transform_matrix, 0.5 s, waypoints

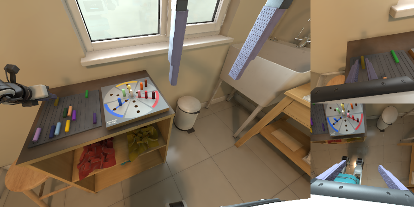R 343 -147 324, 0 0 -100, 0 -100 0, 128. L 652 450 61, 69 16 -71, 23 -97 0, 24. Base. Camera 150 -12 451, 70 -10 -71, -15 -99 0
right matrix: 1.000 0.000 0.000 0.343 0.000 -1.000 0.001 -0.147 0.000 -0.001 -1.000 0.324; gripper: 0.128
left matrix: 0.691 0.226 0.687 0.652 0.158 -0.974 0.161 0.450 0.706 -0.003 -0.708 0.061; gripper: 0.024
base: 0.000 0.000 0.000

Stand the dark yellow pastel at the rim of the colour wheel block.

right matrix: 1.000 0.000 0.000 0.342 0.000 -1.000 0.000 -0.147 0.000 0.000 -1.000 0.324
left matrix: 0.683 0.233 0.692 0.655 0.164 -0.972 0.166 0.450 0.712 0.000 -0.703 0.033
